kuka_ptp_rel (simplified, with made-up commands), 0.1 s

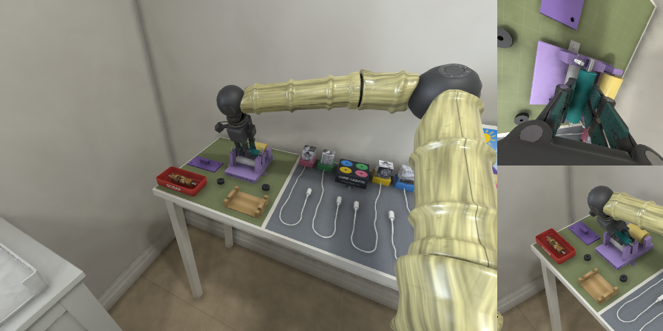R joints 125 50 59 108 85 87 13, 767 -330 95, 27 -33 -91, 58 -70 42, 25. Torso joints 448. Base. Head -25 34. Camera 131 -39 496, 75 -35 -56, -42 -91 0

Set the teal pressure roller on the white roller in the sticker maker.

PTP_REL {A1 -0.25, A2 -0.04, A3 -0.17, A4 0.10, A5 -0.24, A6 -0.28, A7 0.23}
GRIP(0.1)
